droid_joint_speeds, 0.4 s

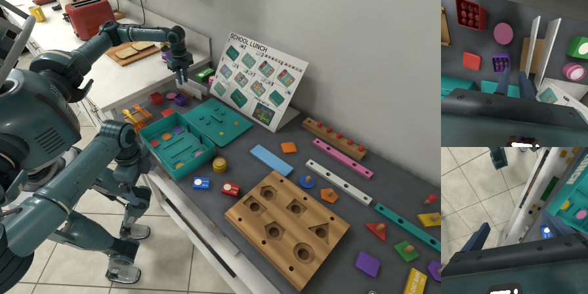R joints 110 40 -101 118 -75 84 -95, 377 -126 138, 0 1 -100, 16 99 1, 110. L joints 100 80 -97 96 92 -94 -31, 412 467 107, -1 0 -100, 73 69 -1, 20. Torso joints 374. Base. Camera 641 -516 730, -5 67 -74, 100 3 -3

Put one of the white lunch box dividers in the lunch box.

[-0.02, 0.06, -0.03, 0.02, -0.05, -0.01, -0.03, 0.00, -0.10, -0.02, -0.01, -0.30, -0.02, 0.11, 0.01, 0.82, 0.000, 0.000, 0.000, 0.000]
